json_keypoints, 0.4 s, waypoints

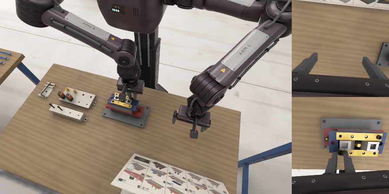R 351 82 150, 0 -1 -100, 12 -99 1, 15. L 423 362 172, 0 0 -100, 1 -100 0, 110. Base. Camera 709 287 857, -46 -18 -87, -31 95 -3
{"right": {"points": [350.4, 83.2, 269.6, 348.8, 99.7, 149.4, 352.9, 65.2, 149.7]}, "left": {"points": [423.0, 361.7, 292.0, 423.2, 296.5, 172.1, 422.4, 426.5, 172.0]}, "base": [0.0, 0.0, 0.000]}

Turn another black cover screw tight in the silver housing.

{"right": {"points": [350.5, 82.0, 269.3, 348.1, 90.8, 149.2, 353.9, 71.7, 149.4]}, "left": {"points": [423.2, 361.6, 292.0, 423.5, 296.5, 172.1, 422.7, 426.5, 172.0]}, "base": [0.1, -0.1, 0.000]}
